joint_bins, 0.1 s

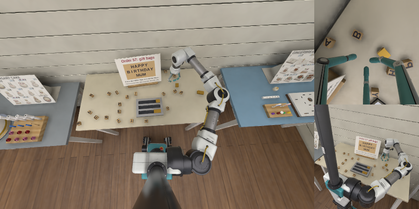R joints 97 29 -86 63 -92 92 18, 695 -134 57, 6 2 -100, -96 -27 -6, 34, tips 0 -38 200, 13 8 200, -15 8 200. Torso joints 279. Base. Camera 119 -6 918, 36 1 -93, 1 -100 0

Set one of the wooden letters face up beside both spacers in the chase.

128 123 128 113 127 128 115 50 128 128 128 128 128 128 128 128 128 128 128 128 128
